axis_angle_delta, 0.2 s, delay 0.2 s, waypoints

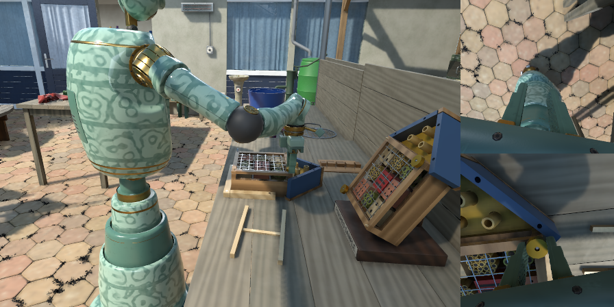R 457 -377 111, -1 0 -100, -47 -88 1, 27. L 343 330 161, 0 -1 -100, 54 -84 1, 29. Base. Camera -208 -1124 514, 47 82 -34, 87 -49 1

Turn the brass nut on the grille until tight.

right position: 0.0 0.0 0.0; rotation: -0.02 -0.01 -1.00 26.0; gripper: 2.1
left position: 0.0 0.0 0.0
base: 0.0 0.0 0.0
